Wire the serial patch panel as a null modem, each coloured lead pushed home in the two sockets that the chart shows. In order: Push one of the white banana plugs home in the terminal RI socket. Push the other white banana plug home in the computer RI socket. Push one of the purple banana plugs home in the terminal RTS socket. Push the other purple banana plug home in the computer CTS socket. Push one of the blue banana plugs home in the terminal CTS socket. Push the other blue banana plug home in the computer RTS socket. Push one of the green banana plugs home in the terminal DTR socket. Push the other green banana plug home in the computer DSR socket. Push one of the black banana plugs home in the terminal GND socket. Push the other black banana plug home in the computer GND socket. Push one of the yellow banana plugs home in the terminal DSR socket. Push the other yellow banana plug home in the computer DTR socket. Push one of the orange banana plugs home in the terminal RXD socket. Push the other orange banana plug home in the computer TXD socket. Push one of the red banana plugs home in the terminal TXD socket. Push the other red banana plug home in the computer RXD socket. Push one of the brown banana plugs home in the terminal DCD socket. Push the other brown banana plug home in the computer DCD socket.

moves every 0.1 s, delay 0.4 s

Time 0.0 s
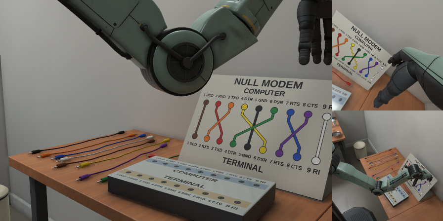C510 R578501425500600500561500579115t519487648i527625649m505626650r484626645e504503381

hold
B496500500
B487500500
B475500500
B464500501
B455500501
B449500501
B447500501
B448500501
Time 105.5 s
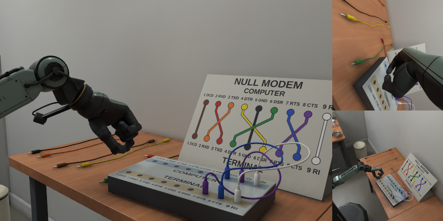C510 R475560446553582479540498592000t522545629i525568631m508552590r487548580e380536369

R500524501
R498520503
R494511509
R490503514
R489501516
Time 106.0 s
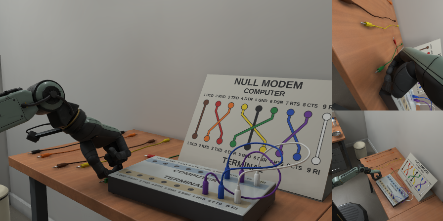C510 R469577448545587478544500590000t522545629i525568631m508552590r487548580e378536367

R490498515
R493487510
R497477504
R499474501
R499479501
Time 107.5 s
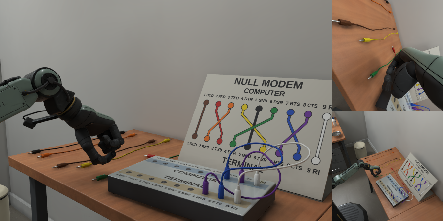C510 R463570456543588480539502592000t522544629i525569631m508552590r487548580e381536371

R503500504497481515500
R503500504497481515500
R503500505498481515500
R503500505498481516500
R503500504497481516500
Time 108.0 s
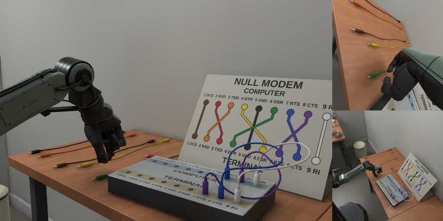C510 R463570458526596488505511599007t522538628i524575630m508552590r487548580e390535378

R503500504497482515500
R503501505497482515500
R502501506497481514500
R502500505498483513500
R502500504498485512500
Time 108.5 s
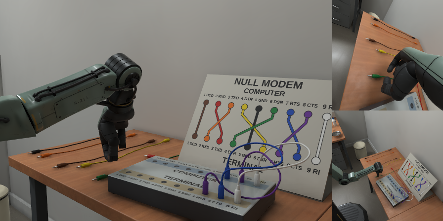C510 R464571461502599488465512593007t522538628i524575630m508552590r487548580e409529390

R502500503498488510500
R501500503499491507500
R500500501500495503500
hold
hold
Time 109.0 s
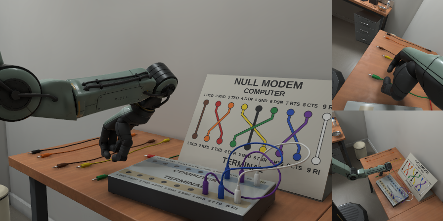C510 R464571463482596481435503576007t522538628i524575630m508552590r487548580e427517403

hold
R494508495
R489516490
R487520488
R488520489
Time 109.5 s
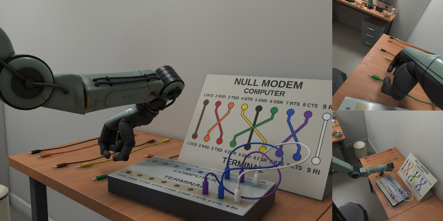C510 R464571463479596479430500572007t522538628i524575630m508552590r487548580e432513406

R493518493
R498514498
R500507500
hold
R499501500t499502501i500499501
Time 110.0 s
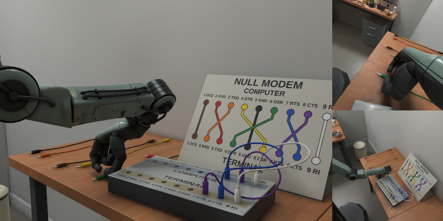C510 R459580458479596479430500572007t522538628i524575630m508552590r487548580e427518402

Rt499505501i500496501
Rt500505501
Ri501495500
Rt500502500i501495500
Rt500497500i500499500
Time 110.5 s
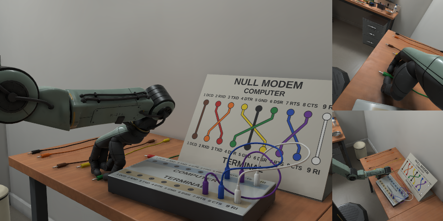C510 R459582458479596479430500572006t522538628i524575630m508552590r487548580e426518402

Rt501503498i501495497m500500498r500500498
Rt501510494i502490493m500499496r500500496
Rt502516492i503486491
Rt502513494i502489494m500500496r500500496
Rt501509497i501492497m500500496r500500497
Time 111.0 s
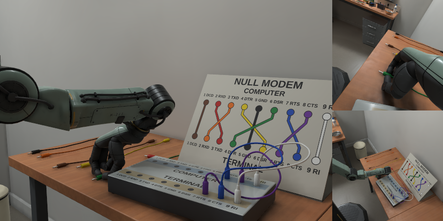C510 R459582458479596480430500572000t522542628i524570631m508552590r487548580e426518402

Rt501505499i500495499m500500496r500500497
Rt501506498i500494498m500500496r500500497
R500499500500500499500t501509496i501492496m500500496r500501497
R500489501501502496500t502511495i502490495m500500496r500501497
R500478501501504493500t502512494i502489494m500500497r500501497
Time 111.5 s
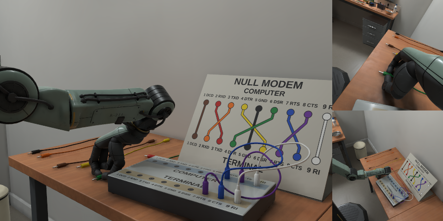C510 R459583458479596479430500572000t522544627i525568629m508552584r487548575e426518402

R501472503501506489500t501508496i501492496m500501497r500501497
R503471505502509486500t501509495i501490495
R505471507502510485500t502511494i502489494m500502499r500501498
R506470509502511483500t502513493i503487493m500502499r500502499
R507468510503512480500t502515492i503486492
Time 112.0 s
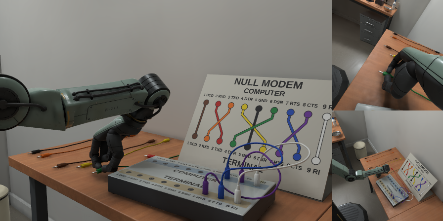C510 R459576459486597481434505575000t523544628i525568630m508552578r487550570e423521400

R507467511503513479500
R507467511503513478500t502516492i501484491
R508467512503513478500
R508467512503513478500
R508467513503513478500
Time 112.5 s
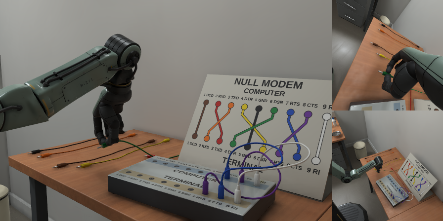C510 R464559463516598486456520587000t523545628i528568630m508554576r487552567e412527396

R508468513503513478500
R508468512503514477500
R508469512503513477500
R508471512502512479500
R508474512502511481500
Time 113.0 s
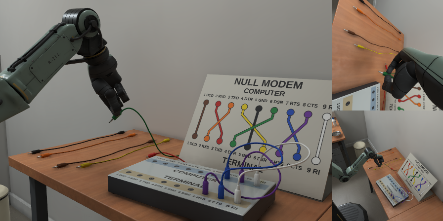C510 R470540470551584483490526596000t522545628i524567631m508554576r487552567e404529397

R508478511502510483500
R507481510502509484500
R507481509502509485500
R507482509502508485500
R507482509501508485500
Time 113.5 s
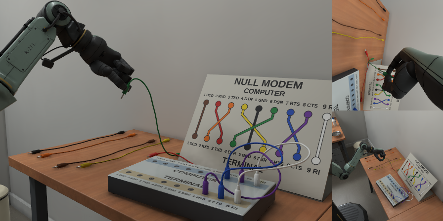C510 R476522476574561471523518596000t522545628i524568631m508554576r487552567e398529402

R505483508501508486500
R497486506502508486500
R486491501502508487500
R469503492501505491500
R453515484500502496500
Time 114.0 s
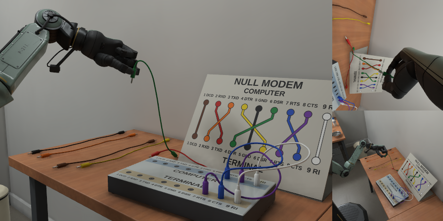C510 R480511481582540459542506590000t522545628i524568631m508554576r487552567e395527407

R446520480
R445522479
R446523479
R447524478
R453527473
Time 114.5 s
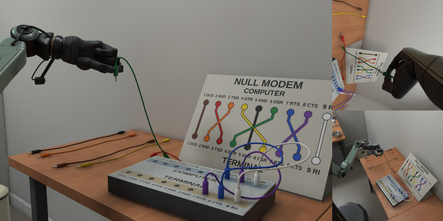C510 R464511477584527452551496586000t522545628i524568631m508554576r487552567e388530404

R465529468500501500500
R498528466
R532525466
R549521468t504515492i503486491
R553518472t503512494i502488493
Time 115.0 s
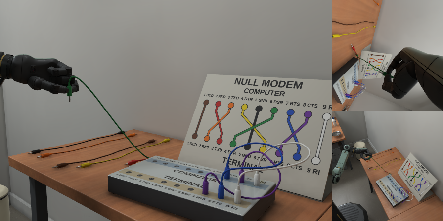C510 R436524464584527453550495586000t522545628i524568631m508554576r487552567e379535386

R552517474t504514493i503486492
R551516474t503516491i503484490
R550516474
R549515475
R549515475
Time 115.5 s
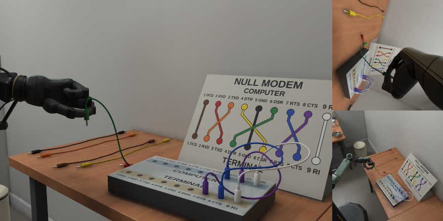C510 R456536447583527452551496586000t523544628i524568631m508554576r487552567e379536366

R549515475
R546519476
R542527478
R532530483
R518527490
